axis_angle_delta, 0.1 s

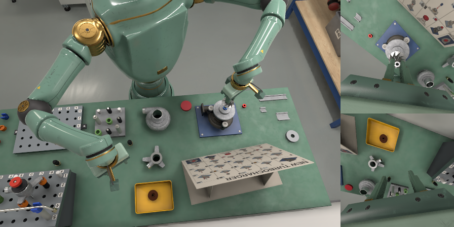R 460 -403 256, 0 0 -100, 0 -100 0, 58. L 480 114 225, -1 0 -100, 1 -100 0, 15. Base. Camera 683 -345 1014, -33 25 -91, 58 81 1

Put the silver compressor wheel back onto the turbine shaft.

right position: 0.0 0.0 0.0; rotation: -0.29 0.91 -0.30 0.1
left position: 0.1 0.0 -0.4; rotation: -0.24 -0.92 0.30 0.1; gripper: 0.6
base: 0.0 0.0 0.0
